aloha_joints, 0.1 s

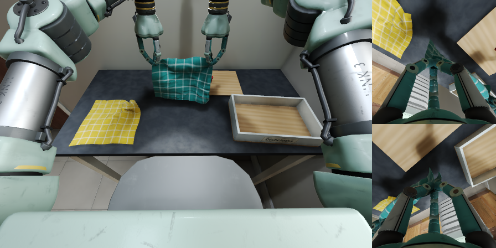R joints 114 6 -118 44 -94 116 -29, 619 -109 990, -7 -3 -100, -92 -38 8, 2, tips 0 -8 148, 7 4 148, -8 6 148. L joints 105 10 -91 45 -129 133 -35, 620 123 990, -7 3 -100, 92 -37 -8, 0, tips 0 5 147, 5 -4 148, -10 -7 148. Torso joints 253. Base. Camera 100 -1 1278, 58 -1 -81, -1 -100 0
[1.828, 0.178, -1.591, 0.792, -2.246, 2.325, -0.611, 0.00, 0.000, 0.005, 0.147, 0.005, -0.004, 0.148, -0.010, -0.007, 0.148, 1.981, 0.109, -2.068, 0.773, -1.632, 2.021, -0.500, 0.01, 0.000, -0.008, 0.148, 0.007, 0.004, 0.148, -0.008, 0.006, 0.148, 0.253, 0.000, 0.000, 0.000]

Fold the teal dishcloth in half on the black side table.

[1.828, 0.177, -1.592, 0.790, -2.246, 2.325, -0.612, 0.05, 0.000, -0.009, 0.138, -0.012, 0.007, 0.135, 0.009, 0.005, 0.135, 1.981, 0.109, -2.068, 0.774, -1.632, 2.019, -0.498, 0.08, 0.000, 0.009, 0.139, -0.015, -0.008, 0.134, 0.013, -0.008, 0.134, 0.253, 0.000, 0.000, 0.000]
